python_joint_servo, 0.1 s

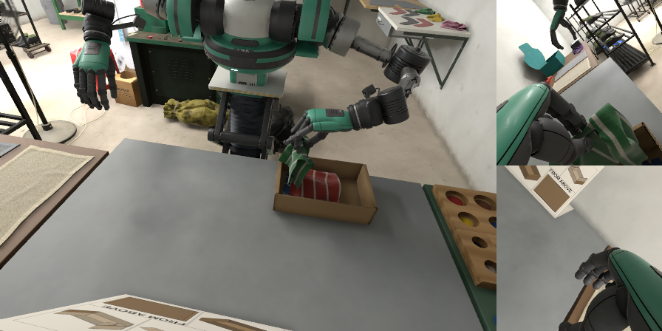R joints 34 109 -22 134 84 -43 32, 441 -294 1013, 10 2 -99, 97 23 11, 61, tips 15 9 124, 21 84 125, 4 84 125, -12 85 121, -28 87 109. L joints 52 72 -44 103 134 -70 -74, 440 209 957, 1 -40 -92, -1 92 -40, 4, tips 15 -34 125, 21 -52 126, 4 -52 126, -12 -47 122, -28 -90 109. Torso joints 228. Base. Camera 1024 159 1357, -76 -10 -65, -17 98 5
right.servo_j([0.585, 1.904, -0.376, 2.333, 1.474, -0.746, 0.557])
right.gripper.move(0.061)
right.move_thumb(0.015, 0.009, 0.124)
right.move_index(0.021, 0.084, 0.125)
right.move_middle(0.004, 0.084, 0.125)
right.move_ring(-0.012, 0.085, 0.121)
right.move_little(-0.028, 0.087, 0.109)
left.servo_j([0.902, 1.257, -0.768, 1.789, 2.342, -1.223, -1.285])
left.gripper.move(0.004)
left.move_thumb(0.015, -0.034, 0.125)
left.move_index(0.021, -0.052, 0.126)
left.move_middle(0.004, -0.052, 0.126)
left.move_ring(-0.012, -0.047, 0.122)
left.move_little(-0.028, -0.090, 0.109)
torso.move(0.228)
base.move(0.000, 0.000, 0.000)

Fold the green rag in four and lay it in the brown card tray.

right.gripper.move(0.060)
right.move_little(-0.028, 0.086, 0.109)
left.servo_j([0.891, 1.238, -0.768, 1.804, 2.341, -1.192, -1.284])
left.gripper.move(0.000)
left.move_thumb(0.017, -0.052, 0.119)
left.move_index(0.020, -0.041, 0.122)
left.move_middle(0.004, -0.047, 0.124)
left.move_ring(-0.012, -0.048, 0.122)
left.move_little(-0.027, -0.090, 0.109)
